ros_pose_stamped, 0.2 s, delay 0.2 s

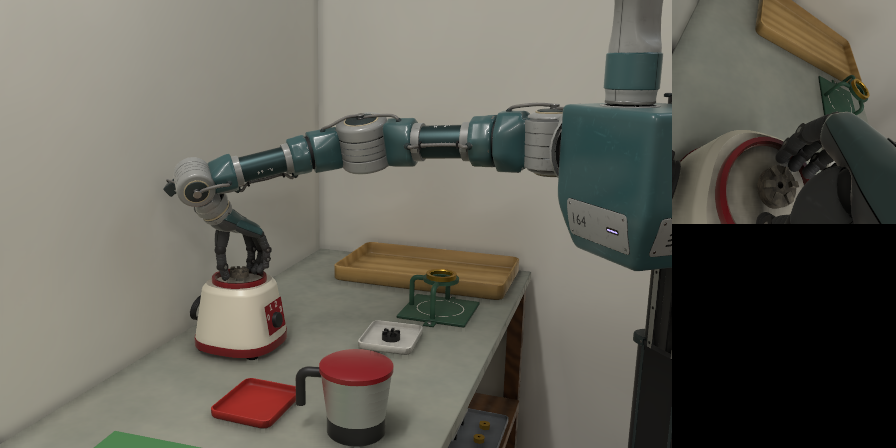R 545 -501 157, -1 -1 -100, -87 -49 1, 49, tips 15 15 125, 21 78 126, 4 78 125, -13 78 121, -27 81 110. Base. Camera 762 862 579, -29 -93 -23, -96 29 0
pose: {position: {x: 0.5451, y: -0.5014, z: 0.1572}, orientation: {x: 0.862, y: -0.506, z: -0.002, w: 0.006}}
gripper: {position: 0.0485}
thumb: {thumb_x: 0.0154, thumb_y: 0.0149, thumb_z: 0.1247}
index: {index_x: 0.0214, index_y: 0.0783, index_z: 0.1258}
middle: {middle_x: 0.0043, middle_y: 0.0784, middle_z: 0.1254}
ring: {ring_x: -0.0128, ring_y: 0.0783, ring_z: 0.1213}
little: {little_x: -0.0273, little_y: 0.0812, little_z: 0.1096}
base: {forward: 0.0000, left: 0.0000, turn_left: 0.000}

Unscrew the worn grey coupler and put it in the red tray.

pose: {position: {x: 0.5454, y: -0.5012, z: 0.1581}, orientation: {x: 0.872, y: -0.490, z: -0.003, w: 0.006}}
gripper: {position: 0.0260}
thumb: {thumb_x: 0.0154, thumb_y: 0.0282, thumb_z: 0.1247}
index: {index_x: 0.0214, index_y: 0.0650, index_z: 0.1259}
middle: {middle_x: 0.0043, middle_y: 0.0663, middle_z: 0.1254}
ring: {ring_x: -0.0128, ring_y: 0.0662, ring_z: 0.1213}
little: {little_x: -0.0273, little_y: 0.0715, little_z: 0.1096}
base: {forward: 0.0001, left: 0.0000, turn_left: 0.000}
